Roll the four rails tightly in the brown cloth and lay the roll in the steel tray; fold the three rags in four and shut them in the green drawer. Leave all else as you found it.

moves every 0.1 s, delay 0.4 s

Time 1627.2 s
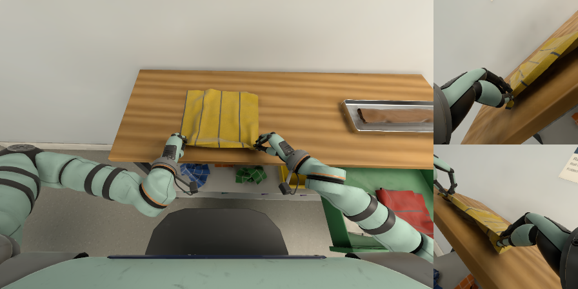C561 R531618308452580536474447581000t514534606i518540605m507541606e612600224 L472618310509584554498554416000t514463603i519454605m504456604e394585279 E500555

hold
hold
R500493503499500499500 L500493503499500500500
R501486506498500499500 L500486507497500500500
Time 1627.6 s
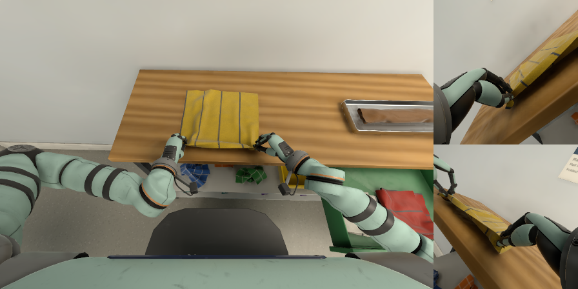C561 R530618308452580536474447581000t514534606i518540605m507541606e612600223 L472618310509584553498554416000t514463603i519454605m504456604e394585279 E500555

R501484507498500500500 L500484507497500500500
R500484508498500499500 L500484507497500500500
R500484511497501499500 L500484510496500500500e499484510
R500484514496501499500 L500484514494501500500
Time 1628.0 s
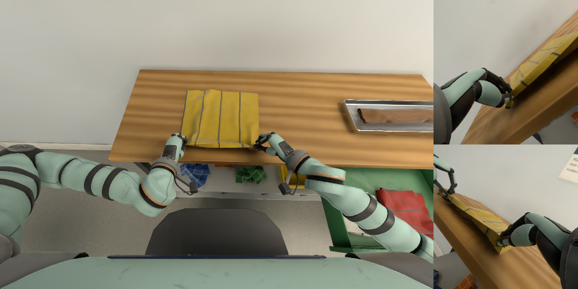C561 R531617309452580536473448581000t514534606i518540605m507541606e612600225 L472617311509584553498553415000t514463603i519454605m504456604e394584280 E500555

R501484516496500498500 L501484515494501500500
R501485516496500498500 L501485515494500500500
R501487518495500499500 L500486517492500501500
R501489520494500499500 L500488519492500500500
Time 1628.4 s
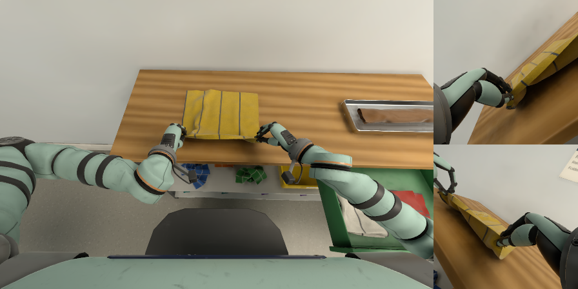C561 R531610313453582533473451583000t514534606i518541605m507541606e614597233 L472611314509587548498548412000t514463603i519454605m504456604e393579282 E500555

R501489521494501498500 L501489520492501500500e500476510
R500490521494501498500 L501489521491501500500
R500493522494500498500 L501492521491500500500
R501495523494500498500 L501495522491500500500
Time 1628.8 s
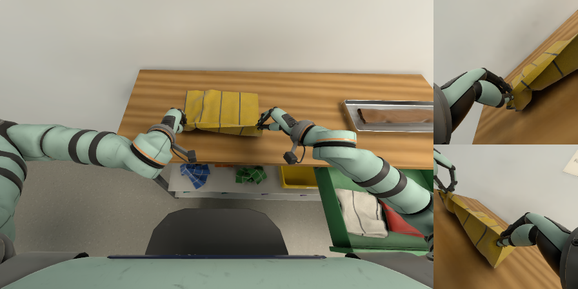C561 R531605321455585527472458586000t514534606i518541605m507541606e616592246 L472605321508592538497538408000t514463603i519454605m504455604e393571287 E500555

R501496523494501498500 L501496523490501500500
R502497524494501497500 L501496523490501500500
R501500524494501497500 L501500523491501501500
R501503523494501498500 L501504523491500501500
